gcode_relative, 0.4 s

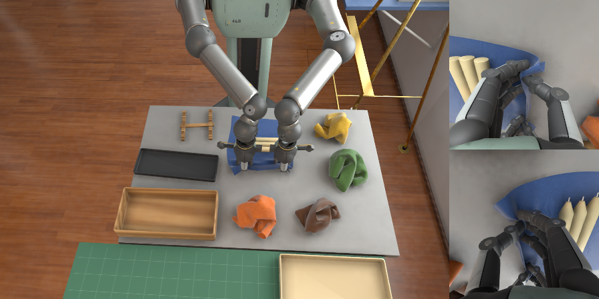R 639 -11 800, -7 0 -100, -100 2 7, 0, tips 0 -8 145, 23 -2 144, 0 8 148, -23 -2 145. L 640 128 799, -6 1 -100, 100 -2 -6, 0, tips 0 6 143, 23 0 144, 0 -11 148, -23 -1 145. Base. Camera 1269 -16 1870, -54 -6 -84, -5 100 -4

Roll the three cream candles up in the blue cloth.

T1 G91 G1 X3.4 Y0.1 Z0.1
T1 M100 (thumb) 0.0 -14.3 5.9
T1 M100 (index) 0.0 10.0 2.2
T1 M100 (middle) 0.0 12.1 2.4
T1 M100 (ring) 0.0 12.3 2.1
T2 G91 G1 X3.1 Y0.1 Z0.9 A0.0 B0.0 C0.0 S0.2
T2 M100 (thumb) 0.0 14.0 5.0
T2 M100 (index) 0.0 -10.3 3.1
T2 M100 (middle) 0.0 -10.5 2.9
T2 M100 (ring) 0.0 -10.1 2.4
